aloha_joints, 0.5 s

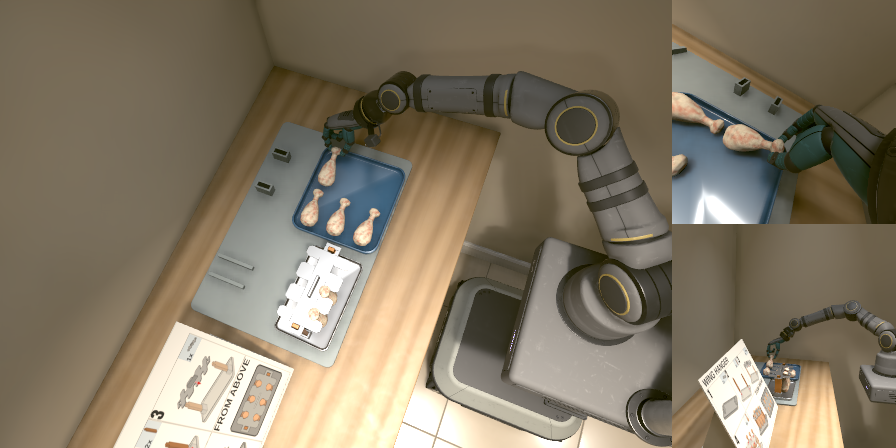R joints 51 62 47 70 -18 29 -9, 637 -146 65, 4 32 -95, 100 -10 1, 7, tips 13 26 105, 13 55 105, 6 37 57. Torso joints 576. Base. Camera 381 303 964, 20 -30 -93, -93 -37 -8
[0.892, 1.077, 0.822, 1.225, -0.318, 0.512, -0.163, 0.09, 0.013, 0.026, 0.105, 0.013, 0.055, 0.105, 0.006, 0.037, 0.057, 0.576, 0.000, 0.000, 0.000]

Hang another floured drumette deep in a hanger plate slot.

[0.782, 0.712, 0.586, 1.533, -0.208, 0.226, 0.332, 0.00, 0.013, 0.031, 0.103, 0.013, 0.050, 0.104, 0.006, 0.037, 0.057, 0.576, 0.000, 0.000, 0.000]
